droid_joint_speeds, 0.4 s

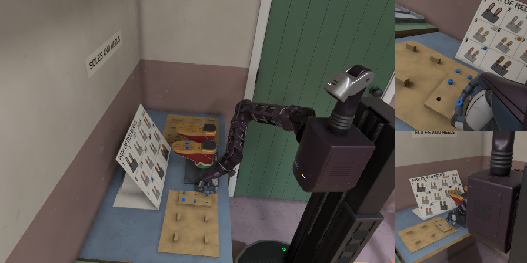R joints 61 59 -99 126 14 -55 107, 425 -128 792, 4 34 -94, 99 -13 0, 3, tips 15 27 91, 16 48 92, 6 38 54, -8 35 48, -18 34 44. Torso joints 628. Base. Camera 585 691 1676, -10 -82 -56, -100 8 6

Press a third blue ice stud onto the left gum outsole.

[-0.04, -0.07, -0.04, -0.08, -0.09, 0.02, 0.07, 1.00, 0.000, 0.000, 0.000, 0.000, 0.000, 0.000, 0.000, 0.000, 0.000, 0.000, 0.000, 0.000, 0.000, 0.000, 0.000, 0.001, 0.000, 0.000, 0.000]
